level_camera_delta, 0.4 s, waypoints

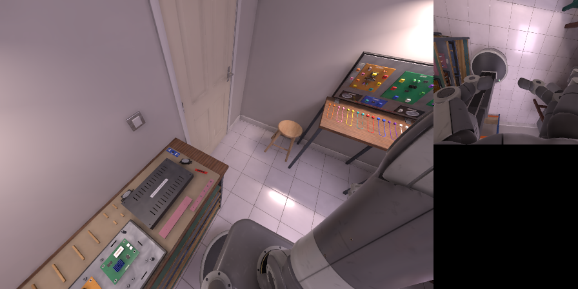R 562 558 159, 0 100 0, 89 0 -45, 47, tips 0 -36 157, 30 124 157, 0 34 161, -30 125 157. Base. Head 28 52. Camera 1743, 0 79 62, 100 0 0

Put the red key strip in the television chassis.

R500500499500500500501t500499500i500499501m500501500r500500500 B503500531 E499500
